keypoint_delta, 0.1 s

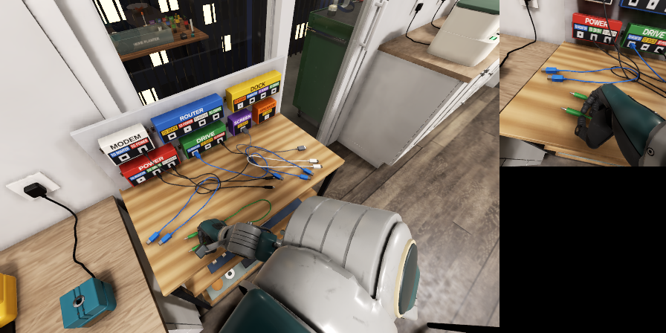R -154 676 210, -41 88 -23, -48 1 88, 0, tips 18 35 107, 19 55 108, 6 43 74, -10 40 66, -21 39 60. Base. Head -52 52. Camera 672, 0 78 62, 100 0 0

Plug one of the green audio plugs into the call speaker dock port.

R499501500t501514492i502489492m500500498r500500498l500500498 B500500500
